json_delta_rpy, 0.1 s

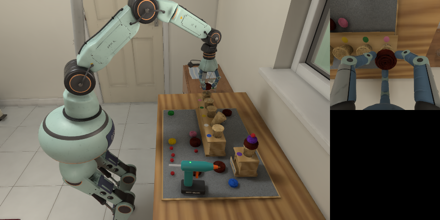R 544 186 944, 0 0 -100, 54 84 0, 48, tips 0 -31 147, 29 17 146, -27 16 147. Base. Camera 305 -843 1487, 1 83 -56, 100 -3 -3

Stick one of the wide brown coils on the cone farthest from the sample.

{"arm": {"position": {"x": 1.9, "y": 1.9, "z": -3.4}, "rotation": {"roll": -0.3, "pitch": 0.2, "yaw": 0.0}, "grip": 0.24}}
